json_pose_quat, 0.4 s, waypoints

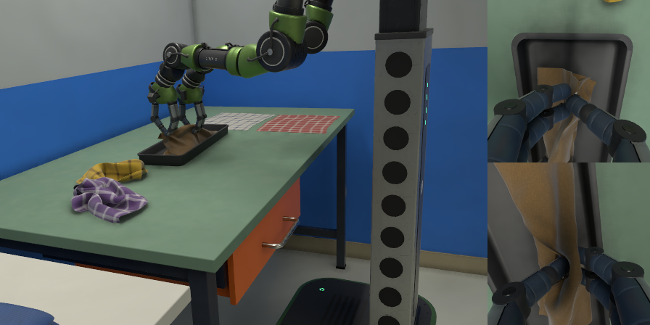R 549 12 873, -5 0 -100, -100 -4 5, 0, tips 0 -6 146, 12 7 148, -12 6 148. L 561 152 897, 0 0 -100, 100 5 -1, 0, tips 0 6 145, 12 -6 147, -12 -5 147. Base. Camera -269 1350 1204, 41 -87 -28, -91 -42 -5
{"right": {"position": [0.549, 0.012, 0.873], "rotation": [0.018, 0.721, -0.692, -0.020], "gripper": 0.000, "thumb": [0.000, -0.006, 0.146], "index": [0.012, 0.007, 0.148], "middle": [-0.012, 0.006, 0.148]}, "left": {"position": [0.561, 0.152, 0.897], "rotation": [0.001, -0.687, -0.726, 0.003], "gripper": 0.000, "thumb": [0.000, 0.006, 0.145], "index": [0.012, -0.006, 0.147], "middle": [-0.012, -0.005, 0.147]}, "base": [0.000, 0.000, 0.000]}

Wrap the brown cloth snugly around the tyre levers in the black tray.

{"right": {"position": [0.549, 0.013, 0.874], "rotation": [0.019, 0.721, -0.692, -0.021], "thumb": [0.000, 0.011, 0.137], "index": [0.012, -0.008, 0.141], "middle": [-0.012, -0.008, 0.141]}, "left": {"position": [0.558, 0.153, 0.898], "thumb": [0.000, -0.010, 0.138], "index": [0.012, 0.008, 0.141], "middle": [-0.012, 0.008, 0.141]}}
